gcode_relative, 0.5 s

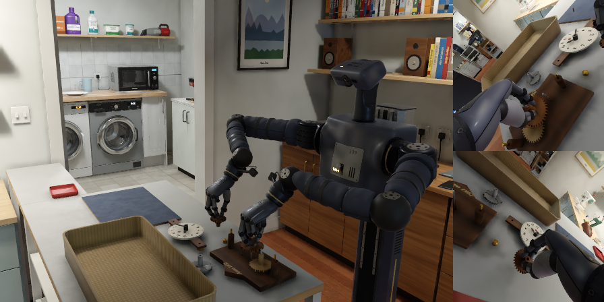R 472 -256 71, 0 0 -100, 100 -6 0, 6, tips 14 35 124, 24 54 126, 6 58 125, -10 41 58, -21 40 52. L 513 -4 90, 4 0 -100, -95 32 -4, 6, tips 14 -34 124, 24 -54 126, 6 -56 125, -10 -43 56, -22 -42 51. Base. Camera 1219 914 666, -54 -81 -25, -83 55 1

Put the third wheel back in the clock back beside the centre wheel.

T1 G91 G1 X30.7 Y35.0 Z69.6 A-0.1 B0.1 C13.6 S0.0
T1 M100 (ring) -0.4 1.1 -0.8
T1 M100 (little) -0.7 2.1 -2.2
T2 G91 G1 X-0.1 Y0.2 Z-31.8 A0.0 B0.0 C0.0 S0.0
